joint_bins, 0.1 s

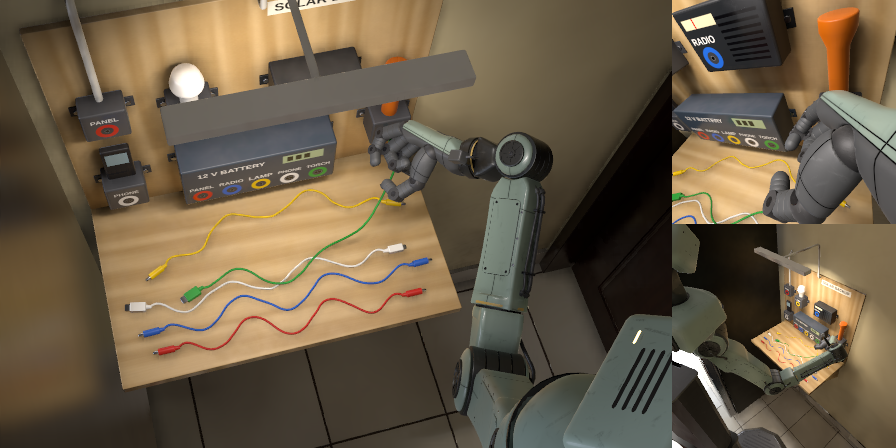R joints 49 23 91 50 -93 4, 585 -265 1088, 20 71 -67, 92 -37 -12, 18, tips 22 30 128, 23 83 131, 8 52 90, -14 48 80. Torso joints 789. Base. Camera 134 317 2405, 29 -32 -90, -64 -76 7

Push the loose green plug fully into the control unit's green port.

124 127 129 130 129 108 40 128 128 128 128 128 128 128 128 128 128 128 128 128 128 128 128
